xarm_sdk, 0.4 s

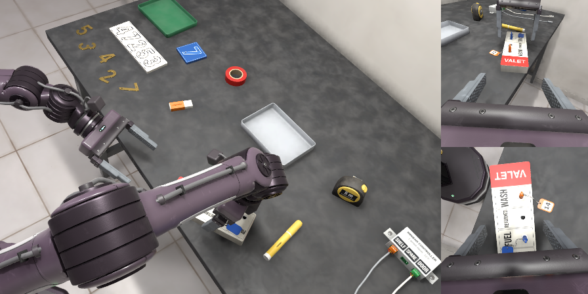R 406 -507 900, 6 34 -94, 98 -17 0, 98. L 442 -301 917, -15 -90 -41, -99 17 0, 98. Camera 2 -552 1705, 57 9 -82, 30 -95 10
right.set_servo_cartesian([406.5, -506.8, 900.3, -179.9, -20.2, 80.0])
right.set_gripper_position(757)
left.set_servo_cartesian([442.1, -301.3, 917.3, -179.4, -65.8, -100.3])
left.set_gripper_position(755)

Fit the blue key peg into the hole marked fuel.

right.set_servo_cartesian([406.1, -507.4, 874.2, -179.9, -20.3, 80.0])
right.set_gripper_position(494)
left.set_servo_cartesian([442.2, -301.2, 917.3, -179.4, -65.8, -100.3])
